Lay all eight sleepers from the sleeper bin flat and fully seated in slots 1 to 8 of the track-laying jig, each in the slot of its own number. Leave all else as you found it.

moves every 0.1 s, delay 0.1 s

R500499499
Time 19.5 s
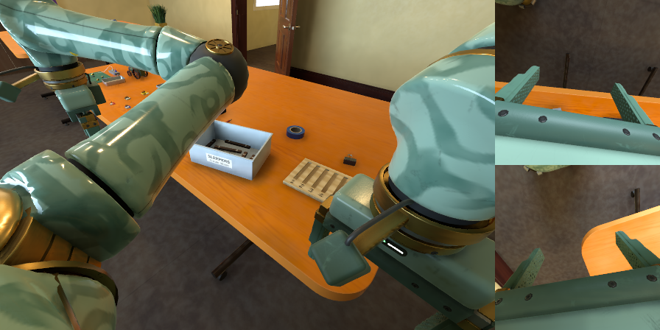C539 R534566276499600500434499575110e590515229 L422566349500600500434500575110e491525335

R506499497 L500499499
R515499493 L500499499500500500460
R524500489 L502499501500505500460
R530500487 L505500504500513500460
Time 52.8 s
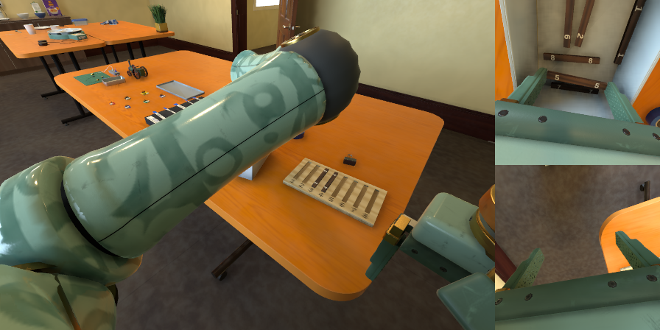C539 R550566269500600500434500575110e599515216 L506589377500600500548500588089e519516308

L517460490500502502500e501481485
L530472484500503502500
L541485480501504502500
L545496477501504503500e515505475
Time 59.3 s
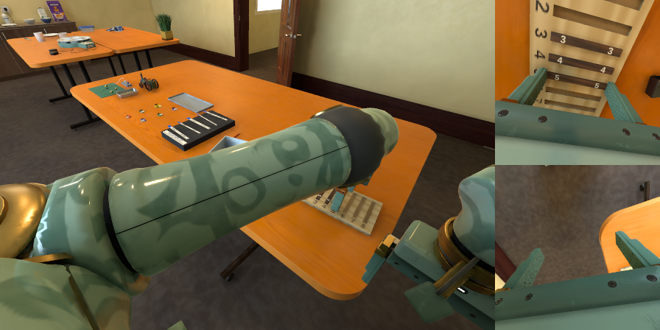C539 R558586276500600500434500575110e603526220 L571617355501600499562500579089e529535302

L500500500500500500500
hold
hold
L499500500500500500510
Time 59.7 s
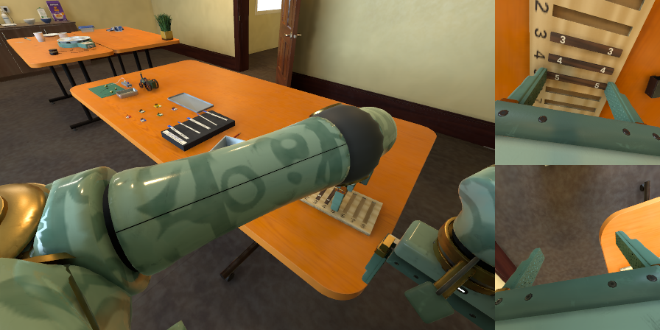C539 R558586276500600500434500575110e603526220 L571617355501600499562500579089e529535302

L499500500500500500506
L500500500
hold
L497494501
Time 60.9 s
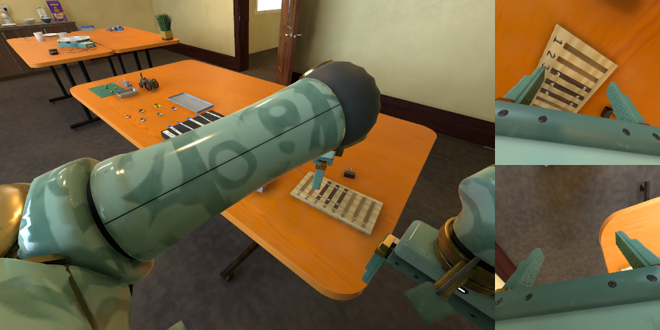C539 R558586276500600500434500575110e603526220 L552605368502600499527500596095e525524306

L464486525500470501500
L463488525500470500500
L462491526500470500500e486498517
L462495526500470501500e484501520
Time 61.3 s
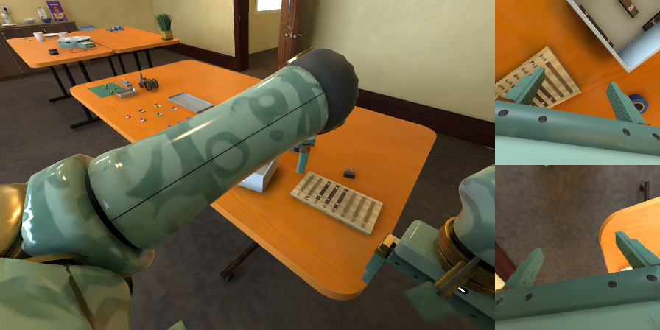C539 R558586276500600500434500575110e603526220 L537600379501600500484501599095e521522312

L462498526500470501500
L462500527501470500500
L461501527501470500500
L463501526500471500500
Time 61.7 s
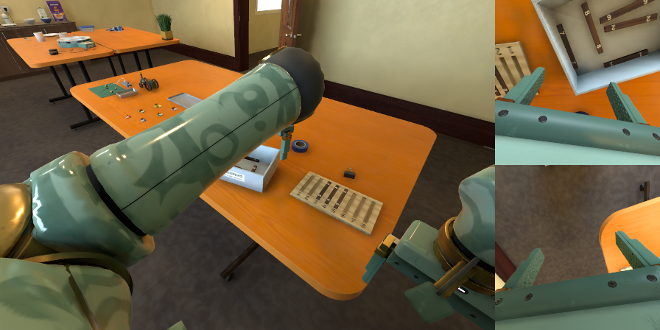C539 R558586276500600500434500575110e603526220 L521599390501600500443501582095e514524321

L465502524500472500500
L469502521500475500500
L476501517500481500500
L484500511501488500500
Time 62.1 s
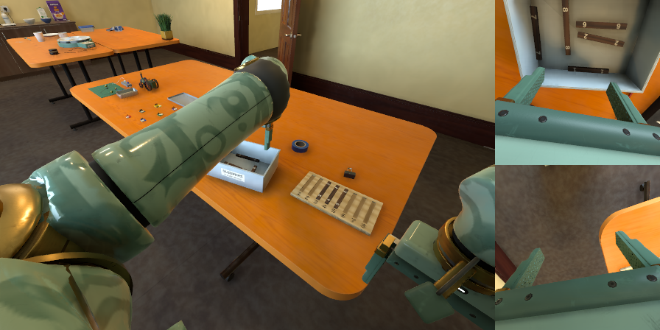C539 R558586276500600500434500575110e603526220 L507600401501600499415501553095e505530330

L493500505501495500500
hold
L500499499500500500500
hold
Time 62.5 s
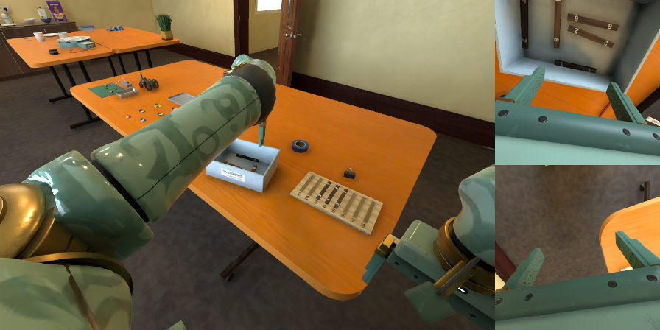C539 R558586276500600500434500575110e603526220 L503600404500600500410501543095e502532333

L500506499
L501519499e499508501
R500500500 L501530499
L500536499
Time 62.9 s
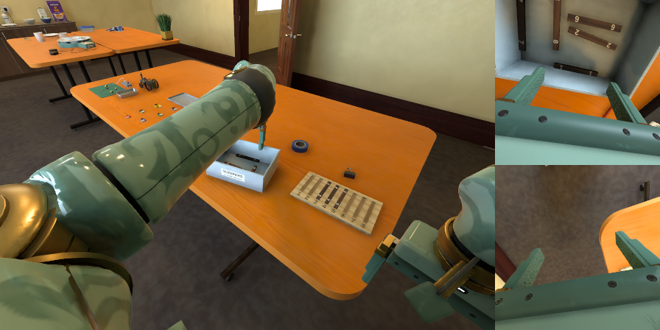C539 R558586276500600500434500575110e603526220 L503605404500600499410501543095e502533333

L500533500
L500524500
L500513500
L500505499
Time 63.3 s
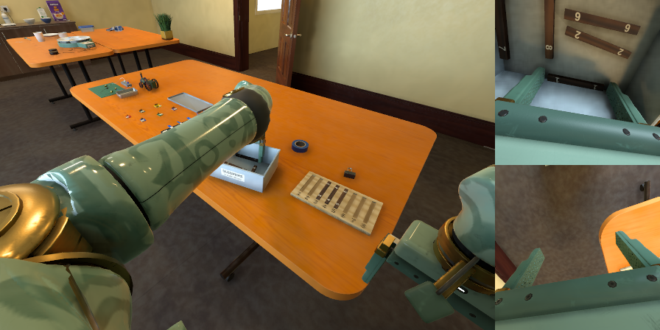C539 R558586276500600500434500575110e603526220 L503617404500600499410501543095e500542334

hold
hold
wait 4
L500499499
hold
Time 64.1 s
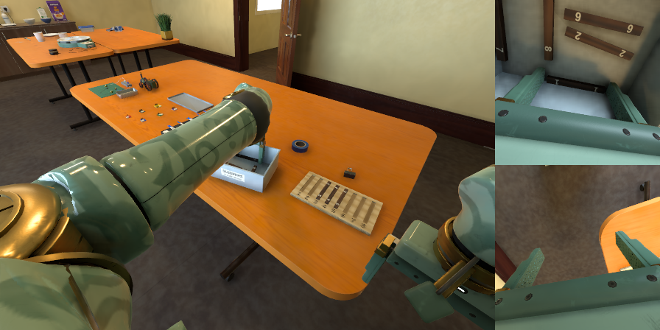C539 R558586276500600500434500575110e603526220 L504618404501600499410501543095e500543334

hold
L500499500
L500499500500500500491
hold
hold
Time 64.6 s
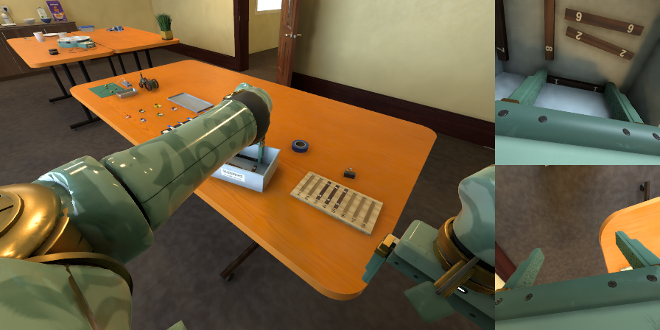C539 R558586276500600500434500575110e603526220 L504618404501600499410501543089e500543334

hold
L500497499
L501487496
L504474493
L513463487
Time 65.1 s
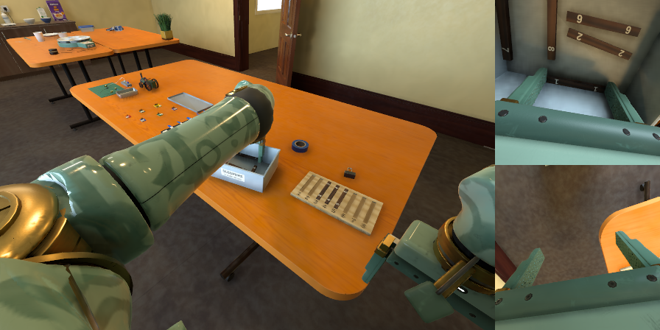C539 R558586276500600500434501575110e603526219 L504615403501600500410501543089e502541334

L520459482500501500500e521469483
L521465483499510501500e515472485
L519474485498520502500
L518483487498527502500
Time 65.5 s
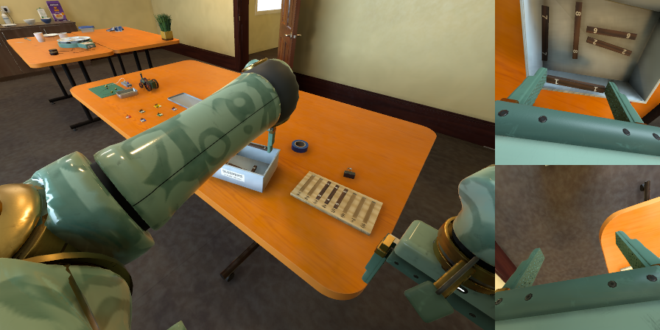C539 R558586276500600500434500575110e603526220 L512600397500600500414500551089e509529327

L519488487498529502500
L521491486498529502500
L521495486499529502500
L522497487499530502500
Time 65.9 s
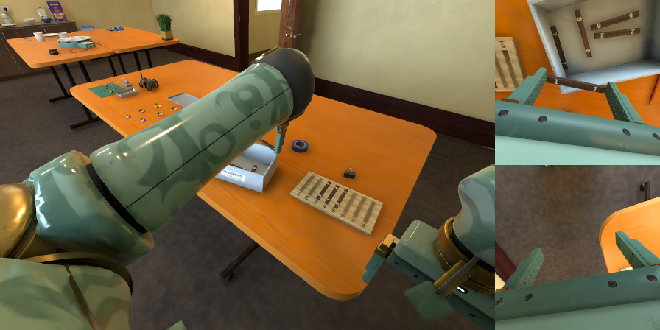C539 R558586276500600500434500575110e603526220 L520595391497600498442500582089e513525323

L522500487499529502500e507495490
L522503487499529502500
L521505486500529502500
L520508486500529502500
